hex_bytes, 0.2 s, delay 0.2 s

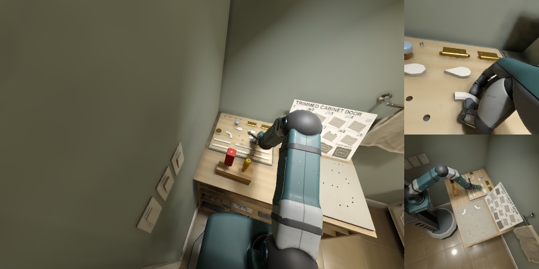R 341 821 614, -31 90 32, 72 0 69, 3, tips 18 34 106, 18 59 108, 7 44 67. Base. Camera 837, 0 78 62, 100 0 0

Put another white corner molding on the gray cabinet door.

8467FF778800800800FEA800800800800800800800800800800800800
